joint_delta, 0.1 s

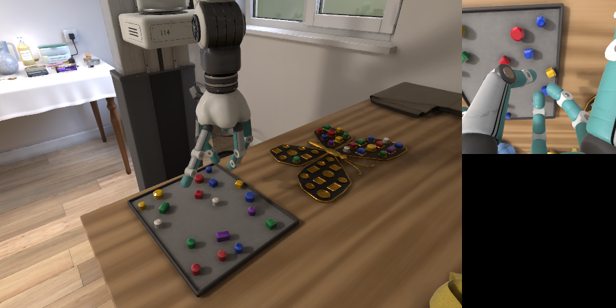R joints 14 41 112 1 27 -52, 529 -113 81, 0 1 -100, 80 60 1, 23, tips 0 -19 147, 112 -37 129, 12 15 146, -11 16 147, -111 -36 131. Torso joints 744. Camera 931 -385 385, -70 50 -52, 59 81 -2

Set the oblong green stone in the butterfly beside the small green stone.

R558509482489509448501t500500500i500500500m500500500r500500500l498499498
